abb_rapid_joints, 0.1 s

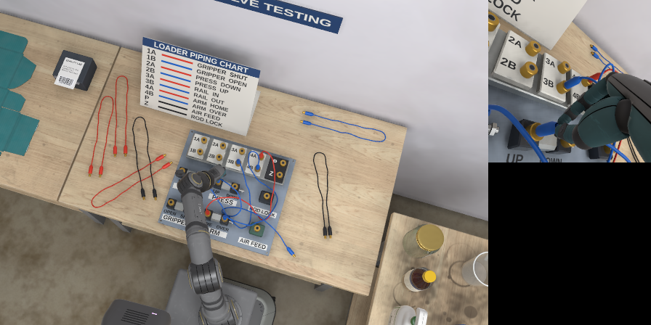R joints -37 16 -8 101 -40 54 79, 494 145 95, -4 -7 -100, 87 -49 0, 0, tips 11 35 104, 14 47 105, 6 37 55. Torso joints 496. Base. Camera 31 -60 1957, 28 7 -96, 29 -96 2
MoveAbsJ [-37.4,16.1,-8.3,100.6,-40.1,53.6,79.2], vmax, fine, tool0;
g_MoveTo 0.0;
Set_thumb [11.3,35.4,103.8];
Set_index [13.9,47.0,105.0];
Set_middle [5.6,37.5,55.5];
Set_torso [495.6];
Set_base [0.0,0.0,0.0];

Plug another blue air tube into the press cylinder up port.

MoveAbsJ [-37.4,16.6,-8.3,100.9,-40.2,53.1,79.6], vmax, fine, tool0;
Set_thumb [13.4,39.1,102.8];
Set_index [14.5,43.1,104.0];
Set_middle [5.6,37.5,55.4];
Set_base [0.0,-0.2,0.0];
